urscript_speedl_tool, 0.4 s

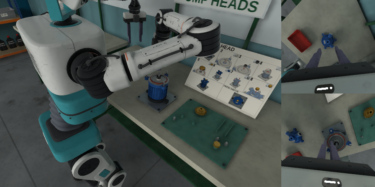R 97 446 781, -4 99 11, 22 11 -97, 14. L -32 409 1056, 0 100 0, 96 0 29, 60. Base. Camera 625, 1 63 78, 100 -1 0

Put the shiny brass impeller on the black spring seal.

speedl(in_tool([0.113, 0.126, -0.035, -0.07, 0.00, -0.06]), a=5) # right
rq_move(183) # right
speedl(in_tool([0.000, 0.000, 0.000, 0.00, 0.00, 0.00]), a=5) # left
rq_move(136) # left
set_base([0.000, 0.000, 0.000])
